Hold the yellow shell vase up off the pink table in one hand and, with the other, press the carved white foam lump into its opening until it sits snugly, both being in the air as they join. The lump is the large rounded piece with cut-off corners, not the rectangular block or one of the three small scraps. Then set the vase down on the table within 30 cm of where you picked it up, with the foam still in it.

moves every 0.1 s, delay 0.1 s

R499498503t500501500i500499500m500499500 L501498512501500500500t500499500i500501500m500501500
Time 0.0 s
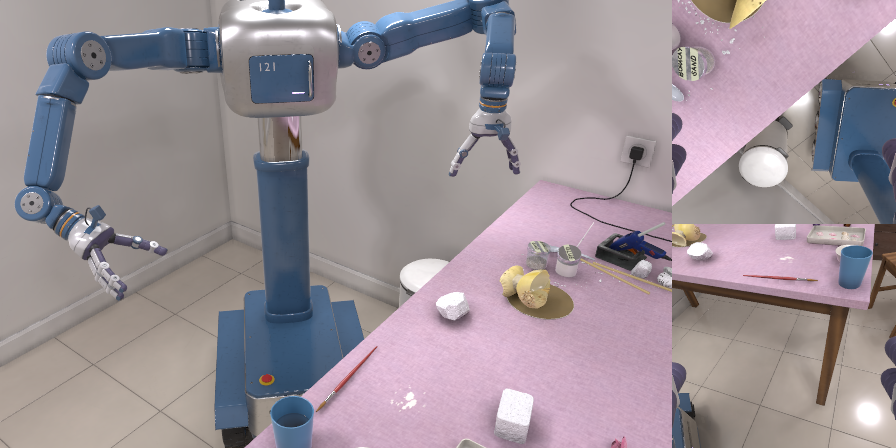C529 R403662506585547477473501404126t500425646i512574647m488574647e365571575 L585640581502600504401502486126t500575645i512426647m488426647e594563662

R497498500501502501500t500512500i500488500m500488500 L502500512501498500500t500488500i500512500m500512500
R504497500503502500500 L500504508499496497500
R514494500505501499500t500511499i500489499m500489499 L497509504496494494500t500489500i500511500m500511500
R522492499507501499500t500507499i500490499m500490499 L494512500493492492500t500496500i500499500m500499500
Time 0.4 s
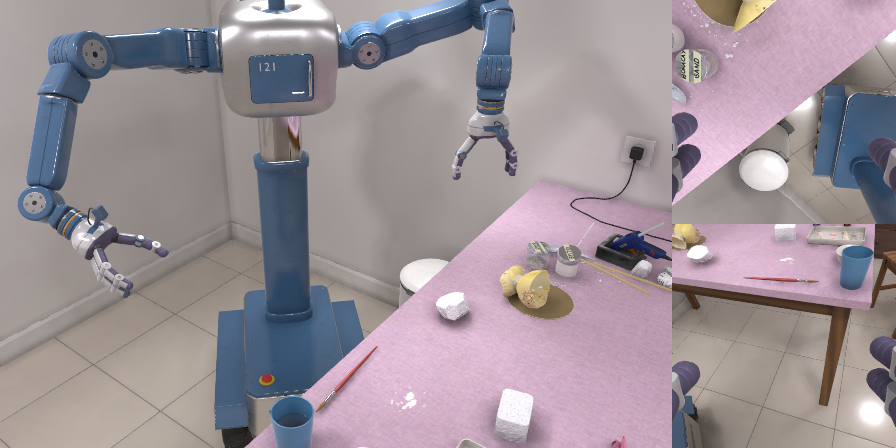C529 R405661505585548477472505404107t500437646i512561647m488561647e367570574 L585642580506600502402506481108t500563646i512438647m488438647e593558660

R529490498509502498500t500506500i500489500m500489500 L492515496490491491500t500495502i500505501m500505501
R535489497510503497500t500506500i500488500m500488500 L490517493488491491500t500501500i500504500m500504500
R538488496511503497500t500506500i500488500m500488500 L490518490487491492500t500500499i500503499m500503499
R539488496511504498500t500507500i500489500m500489500 L490517489487492493500t500499498i500502499m500502499
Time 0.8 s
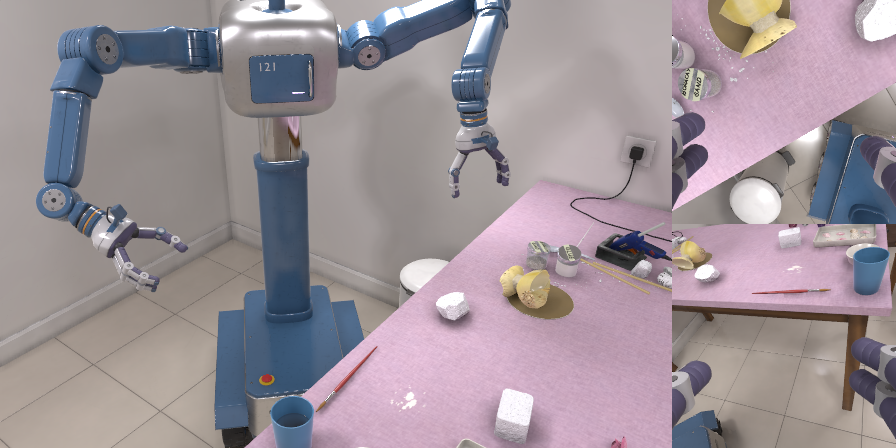C529 R420657503586548482469519407087t500444646i512548647m488548647e375567571 L580650573520597488407515466103t500561646i512442647m488442647e588550651

R538488497512504498500t500508500i500495500m500495500 L492516488489493494500t500492501i500505501m500505501
R538487497512504497500t500509500i500496500m500496500 L493516487489494495500t500480501i500515501m500515501
R539487497511504496500t500509500 L493517485490496496500t500496500i500504500m500504500
R538488497510505497500t500501500i500496500m500496500 L493517484491497497500t500506499i500496499m500496499
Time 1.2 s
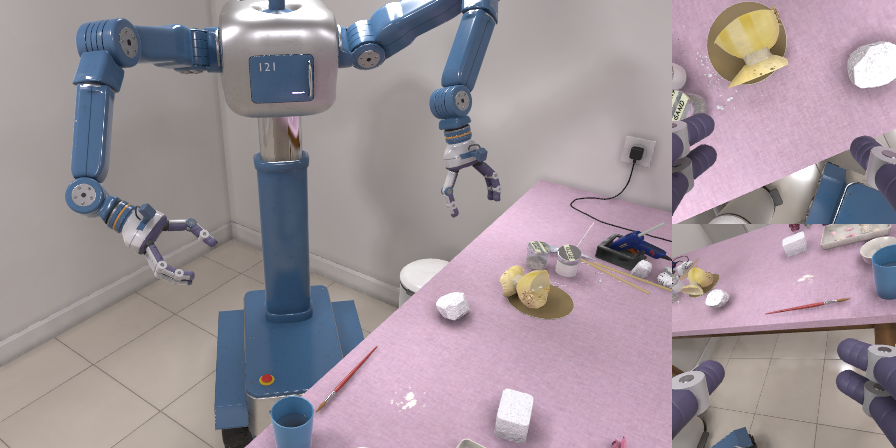C529 R436653501587548485466536413071t500454646i512542647m488542647e387563568 L577657565529593476411516457080t500548647i512451648m488451648e579541634

R539488497510505497500t500510499i500488499m500488499 L492518483493498498500i500491499m500491499
R539488497510504497500t500503500i500498500m500498500 L491519484494498498500
R540488498511504497500t500514498i500493499m500493499 L491520484494498498500
R539488499510504498500t500498500i500506500m500506500 L491521484494497498500
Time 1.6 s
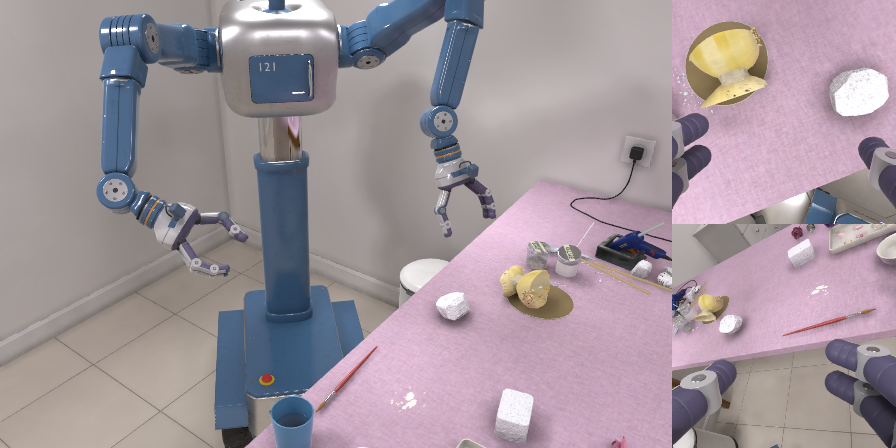C529 R453648499588547487462550422058t500461645i512536646m488536646e399561567 L573665556533589468413515453100t500559646i512443647m488443647e565540615

R539487499509505498500 L491522484494497499500
R540487499509504497500 L490522483493496499500
R540488499509504497500 L490521482492495499500
R540488499508503498500 L489521481491495498500
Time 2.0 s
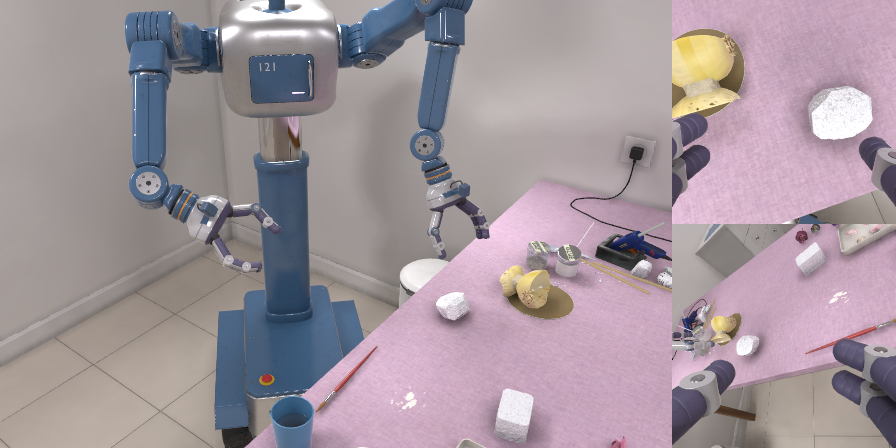C529 R469644498588546489460561432065t500458645i512540646m488540646e410559567 L569674548536585463416512447100t500559646i512442647m488442647e552546599

R537488498506503499500 L489519482490495499500
R532488499504502499500 L489516484489495500500
R525490500503502499500 L491512487491496501500
R519492501502501500500 L492509491493498502500
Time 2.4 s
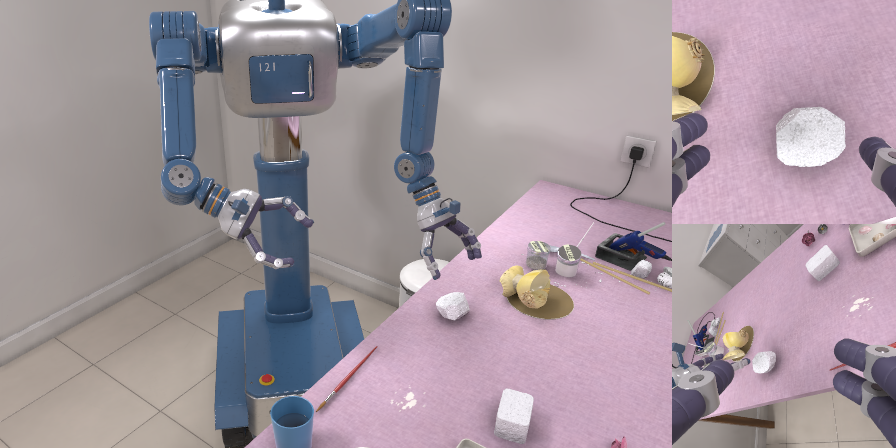C529 R483640496588546489458566438066t500458645i512541646m488541646e420559569 L564681540539580454420505441100t500559646i512442647m488442647e541555590

R511495502501501500500 L495505496495499501500
hold
hold
R499498504
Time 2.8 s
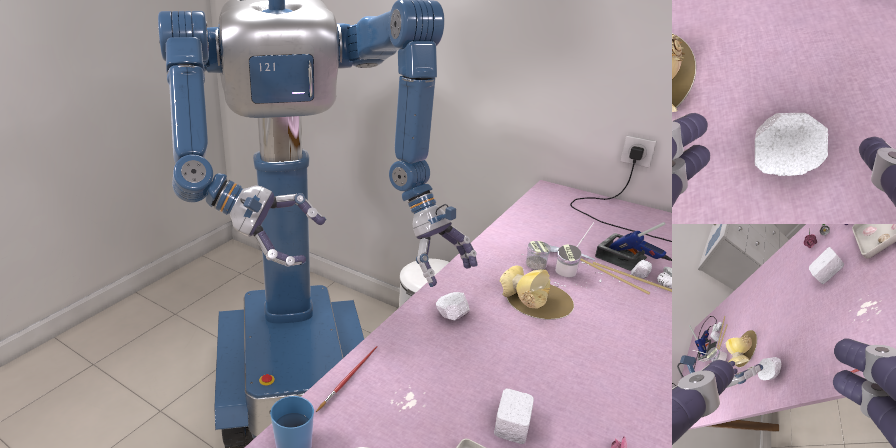C529 R486639496588546489457567439066t500458645i512541646m488541646e422559569 L563683538539578451420502440100t500559646i512442647m488442647e539557589

hold
hold
hold
R500498504 L501498504
hold
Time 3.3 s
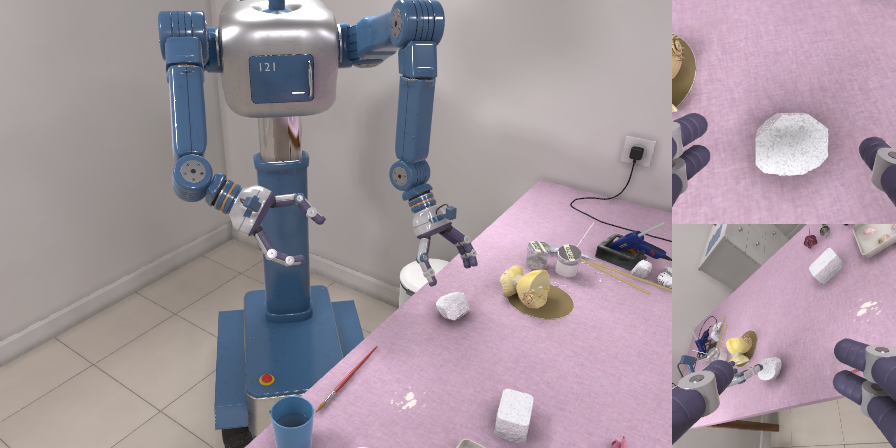C529 R486639496588546489457567439066t500458645i512541646m488541646e422559569 L563683538539578451420502440100t500559646i512442647m488442647e540557589

hold
R500498504
hold
L501500503t500497500i500503500m500503500
L499507502t500494500
L497515501t500497500i500502500m500502500
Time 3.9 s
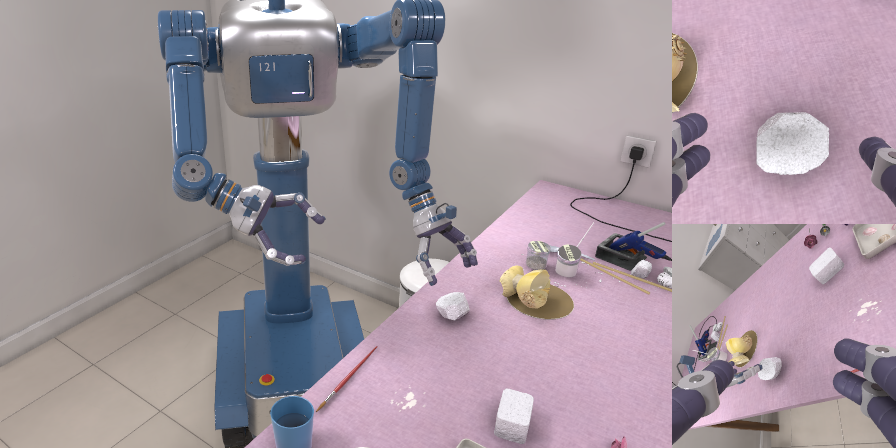C529 R486639496588546489457567439066t500458645i512541646m488541646e422559569 L563683538539578451420502440098t500558646i512443647m488443647e540557589

L497525498t500495500i500503500m500503500
L499531497500499500500t500501500i500501500m500501500
L501530497t500498500i500504500m500504500
L503525497t500502500i500499500m500499500
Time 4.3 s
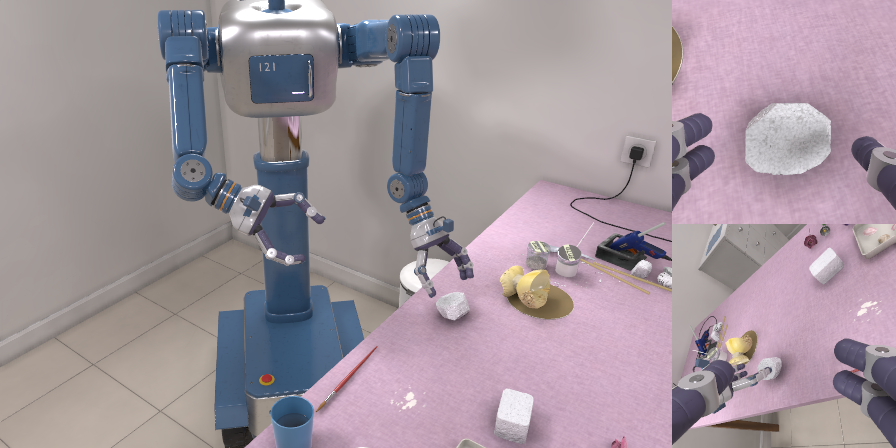C529 R486639496588546489457567439066t500458645i512541646m488541646e422559569 L562693537539578452421502439092t500555646i512446647m488446647e537569585

L504518498500500500500i500499500m500499500
L504512500
L502506501
L501502502
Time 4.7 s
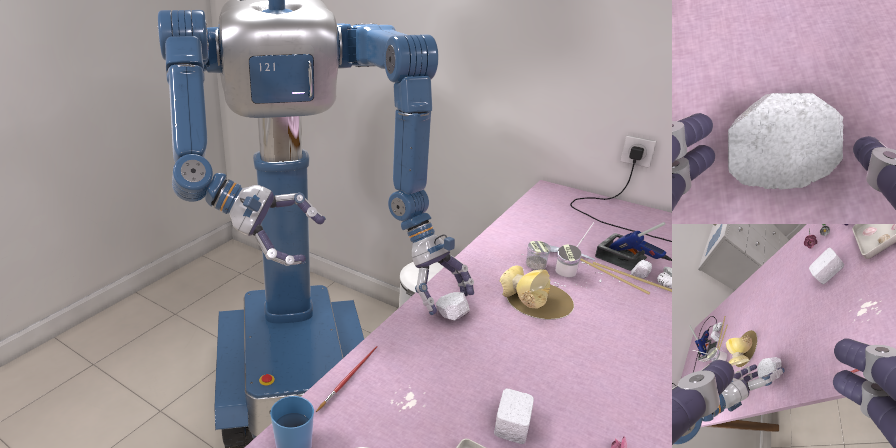C529 R486639496588546489457567439066t500458645i512541646m488541646e422559569 L563701535539578452421502439093t500556646i512445647m488445647e537575584

hold
hold
Lt500490500i500510500m500510500
Lt500488500i500512500m500512500
L501499503i500512500m500512500
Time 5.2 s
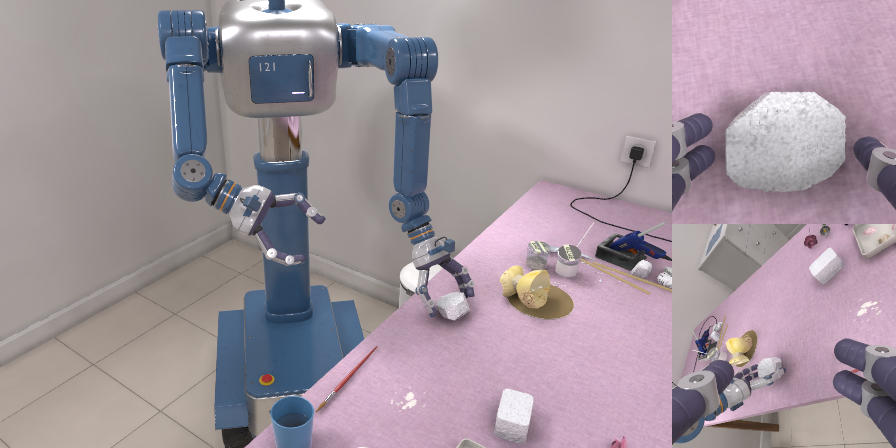C529 R486639496588546489457567439066t500458645i512541646m488541646e422559569 L563701535539578452421502439085t500551646i512450647m488450647e537575584

Lt500494500i500505500m500505500
Lt500496500i500504500m500504500
Lt500499500i500506500m500506500
Lt500487499i500515499m500515499
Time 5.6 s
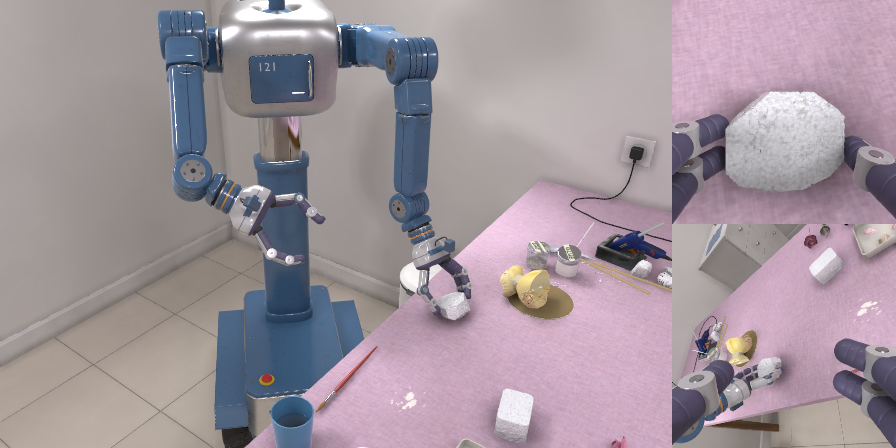C529 R486639496588546489457567439066t500458645i512541646m488541646e422559569 L563701535539578452421502439071t500545646i512457647m488457647e537575584

Lt500475495i500523496m500523496
L501496503t500476496i500519497m500519497
L501489503t500475495i500521496m500521496
L500482501500502500500t500483498i500515498m500515498
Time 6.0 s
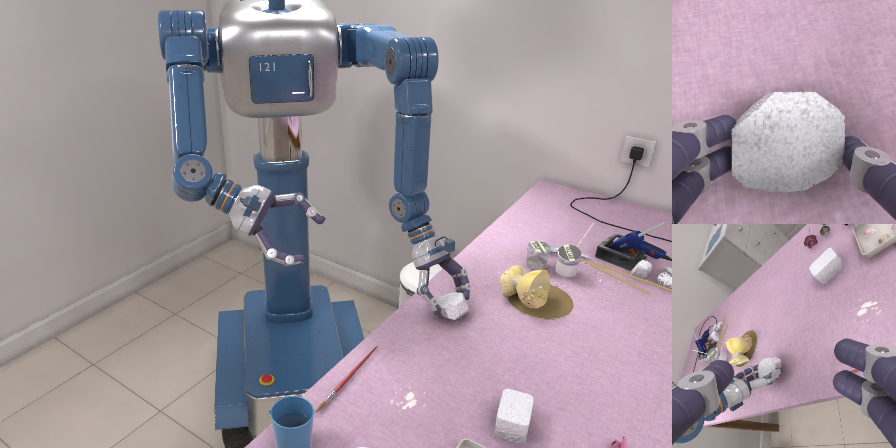C529 R486639496588546489457567439066t500458645i512541646m488541646e422559569 L563700535539578452421502439062t500542645i512463646m488463646e538573584

L497475498500505499500t500490499i500510499m500510499
L492472493499511498500t500496500i500505500m500505500
L486475487498519497500t500499500i500502500m500502500
L481479483497525497500t500501500i500501500m500501500
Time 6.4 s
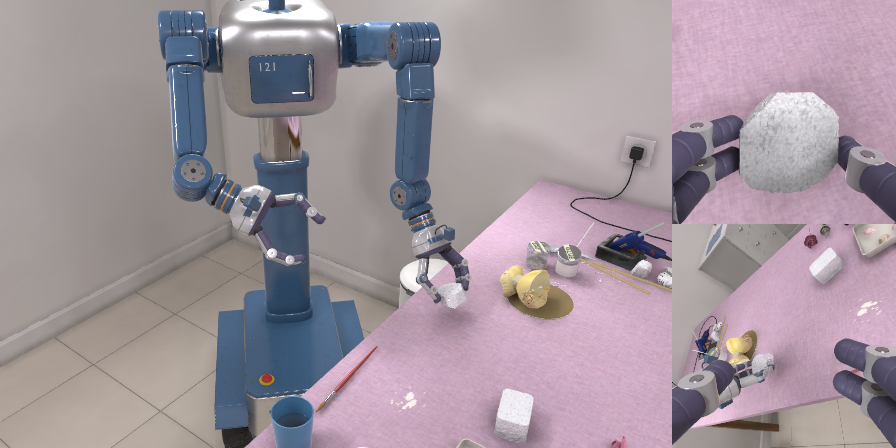C529 R486639496588546489457567439066t500458645i512541646m488541646e422559569 L560690532534577447414502449057t500540645i512466646m488466646e538564586

L478481481496527497500t500502500i500499500m500499500
L477481481495528497500t500498500i500503500m500503500
L476481482495528497500t500498500
L475481482494528496500i500503500
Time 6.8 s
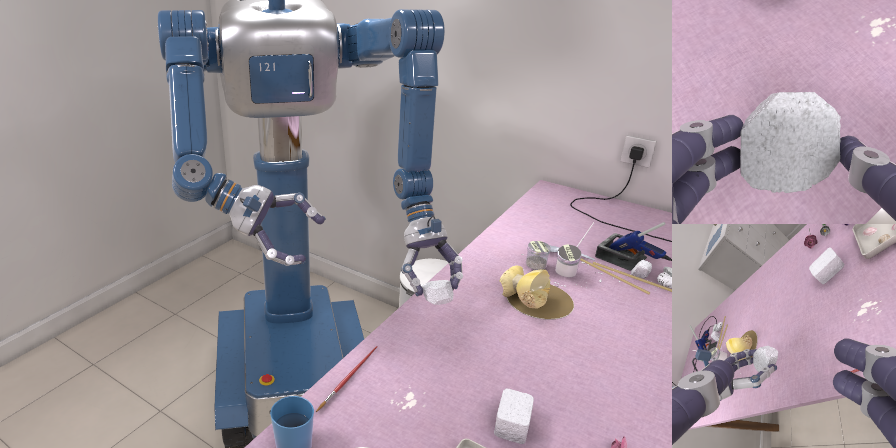C529 R486639496588546489457567439066t500458645i512541646m488541646e422559569 L551683523515573433401505484059t500542645i512466646m488466646e541560588

L475480482493528495500t500498500m500502500
L475480483493527495500t500499500i500502500
L475479483493527495500
L475479483493527494500
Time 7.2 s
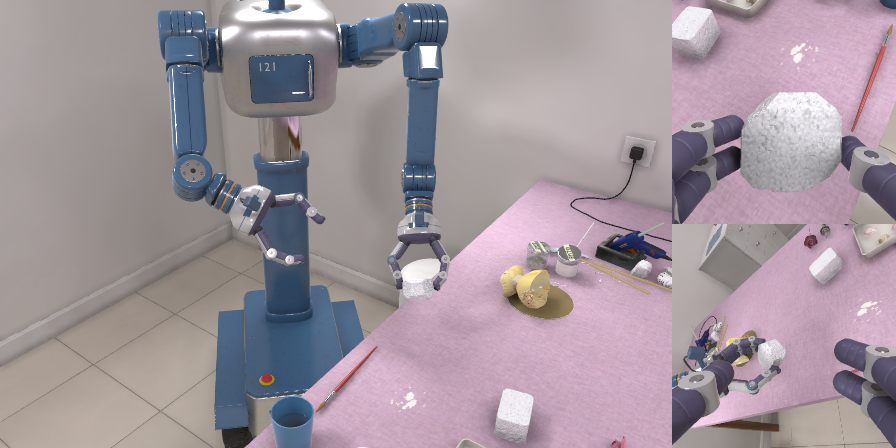C529 R486639496588546489457567439066t500458645i512541646m488541646e422559569 L540675515492567426403513521060t500543645i512466647m488466647e542558589

L476479485492527494500
L477479486492527493500
L478479486491527493500
L478479486491526492500
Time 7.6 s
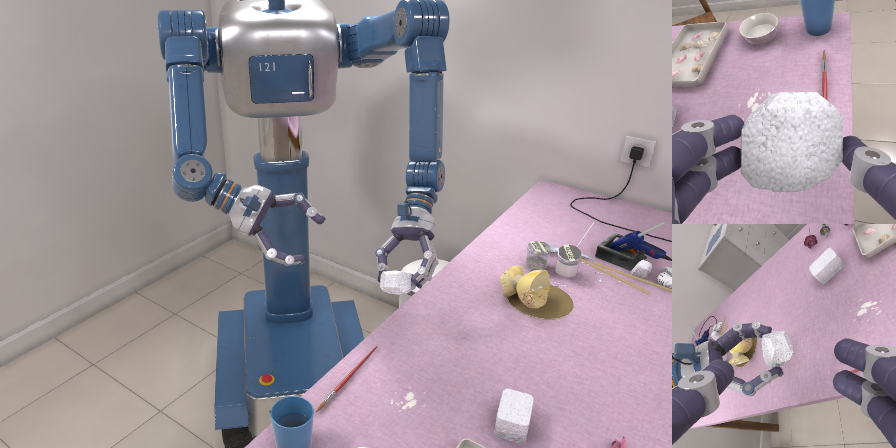C529 R486639496588546489457567439066t500458645i512541646m488541646e422559569 L530666508470561426420526554060t500543645i512466647m488466647e542556590

L478479486491526492500
L477477485491526491500
L477477486492526491500
L477477487492525491500
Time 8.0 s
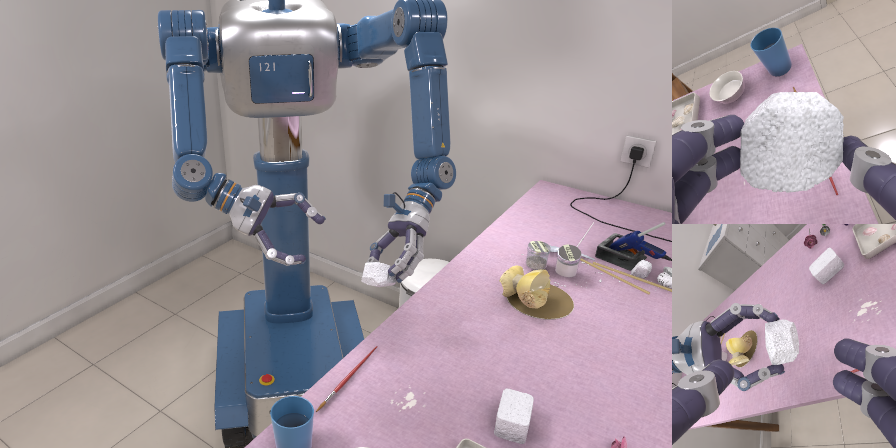C529 R486639496588546489457567439066t500458645i512541646m488541646e422559569 L521657500451557434448543574060t500544645i512466647m488466647e539556589

L480481490494522492500
L483483492495519493500
L487488495497514495500
L491491498497509497500
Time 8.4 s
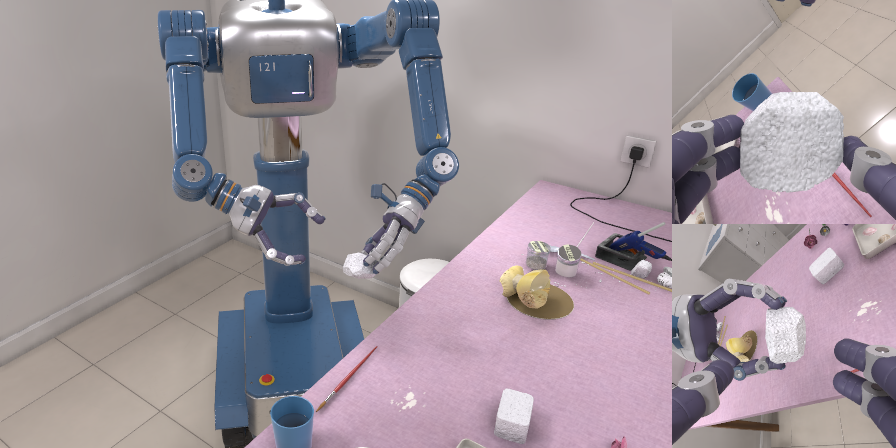C529 R486639496588546489457567439066t500458645i512541646m488541646e422559569 L513650495440558445477553582061t500544645i512466647m488466647e536557588

hold
L498498503499501500500
R500498504
hold
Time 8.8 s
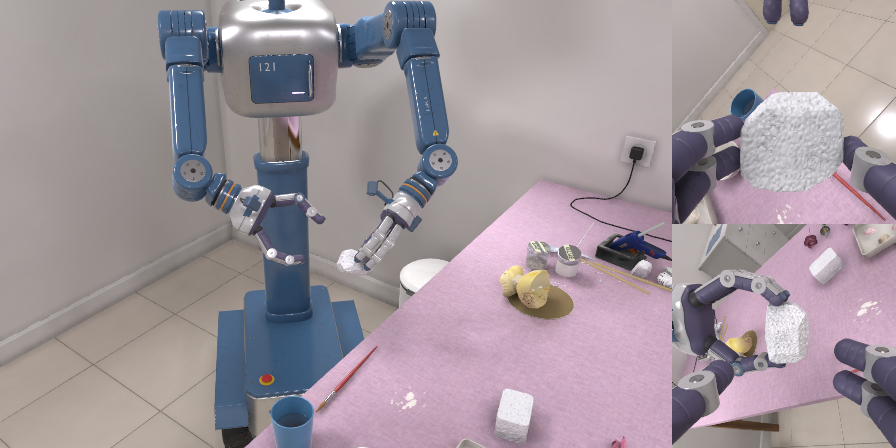C529 R486639496588546489457567439066t500458645i512541646m488541646e422559569 L511649494438559448483555582061t500544645i512466647m488466647e535557587

hold
hold
L499498502
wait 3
R508504502501499499500t500503500i500498500m500498500
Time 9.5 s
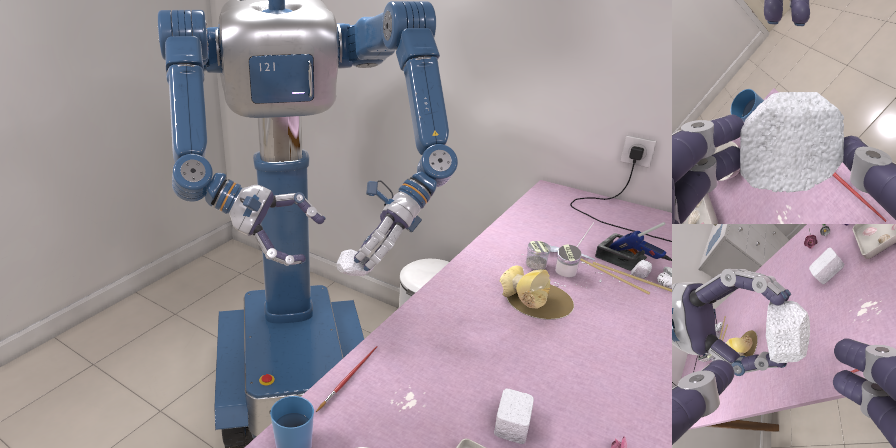C529 R486639496588546489457567439066t500458645i512541646m488541646e422559569 L511649494438559448483555582061t500544645i512466647m488466647e535557587

R518510501501499498500t500511499i500492500m500492500
R527519502503499498500t500505500i500496500m500496500 L499499502
R530523503503499498500t500514498i500488499m500488499
R529521505503499499500t500497500i500501500m500501500
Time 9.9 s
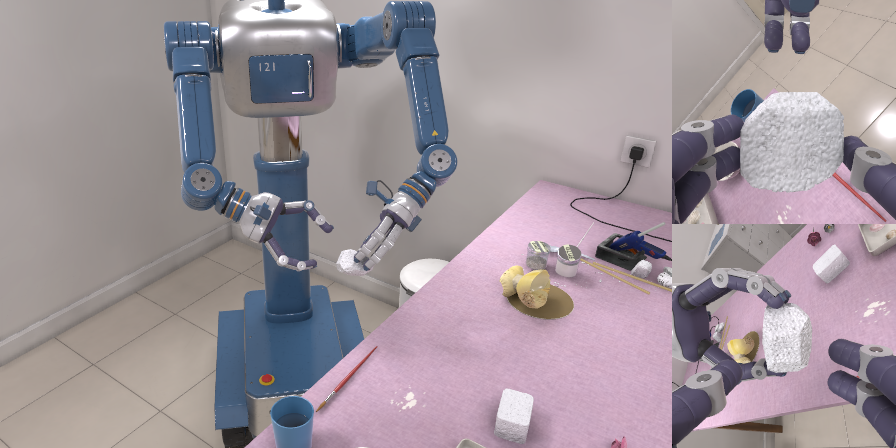C529 R494644495589545492459569441054t500465645i512536646m488536646e427570568 L511649494438559448483555582061t500544645i512466647m488466647e535558587

R524515507t500496501
R516510509i500505501m500505501 L499498504
R511510511502500500500
hold
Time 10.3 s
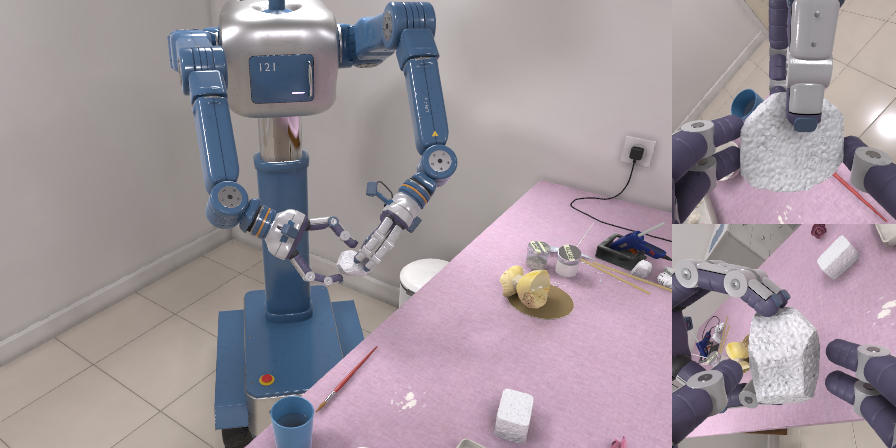C529 R503649494589544492460570441056t500463646i512536646m488536646e431578568 L511649494438559448483555582061t500544645i512466647m488466647e535557587

R499505512502500500500
hold
hold
R497506514
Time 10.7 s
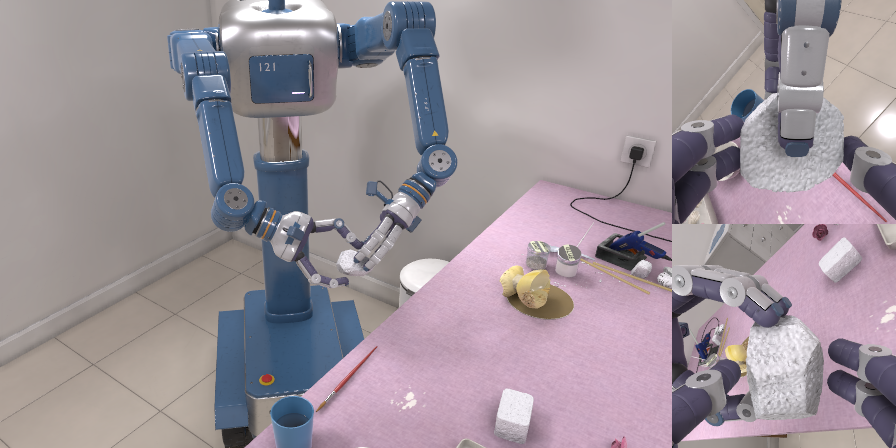C529 R505650493590544492461570440057t500462646i512537647m488537647e431579568 L511649494438559448483555582061t500544645i512466647m488466647e535557587

hold
Rt500505500i500495500m500495500
hold
Rt500505500i500495500m500495500
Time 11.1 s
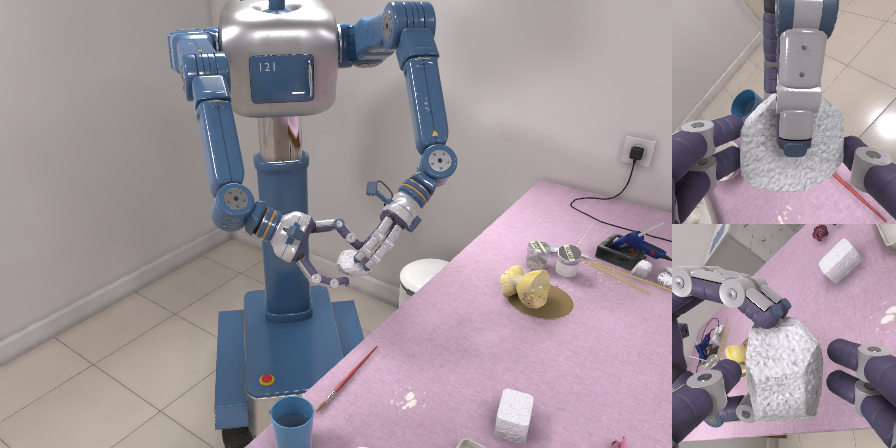C529 R505650493590544492461570440051t500465646i512534647m488534647e431579568 L511649494438559448483555582061t500544645i512466647m488466647e535557587

Rt500506500i500495500m500495500
Ri500495500m500495500
Rt500508498i500494499m500494499
Rt500514496i500490498m500490498
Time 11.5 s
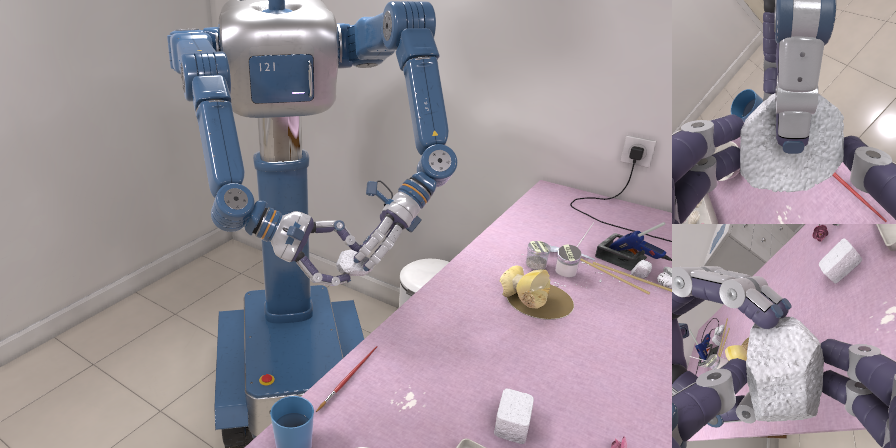C529 R505650493590544492461570440042t500470646i512530647m488529647e431579568 L511649494438559448483555582061t500544645i512466647m488466647e535557587

hold
Ri500489498m500491498
Rt500510498i500491498m500493498
Rt500507499i500493499m500495499
Rt500505499i500496499m500497499
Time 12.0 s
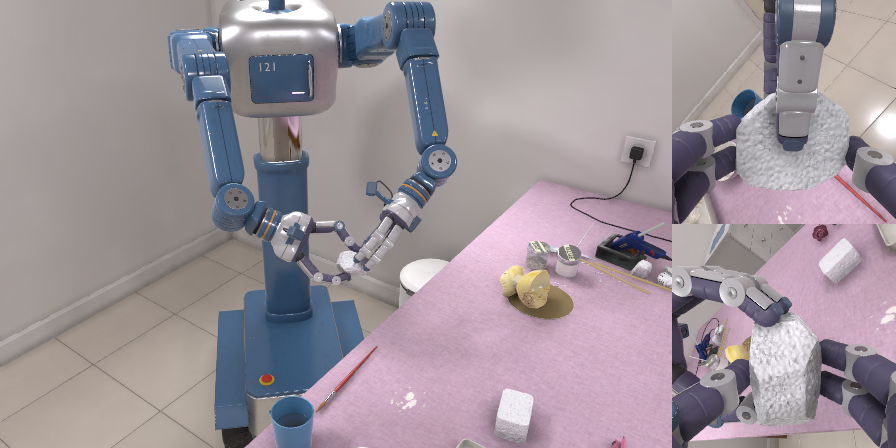C529 R505650493590544492461570440037t500473645i512528646m488526646e431579568 L511649494438559448483555582064t500545645i512465647m488465647e535557587

Rt500503499i500497499m500499500
Rt500502499i500498499m500500501
Rt500502500i500498500
R496505515t500502500i500498500m500501500
Rt500503499i500497499m500499499
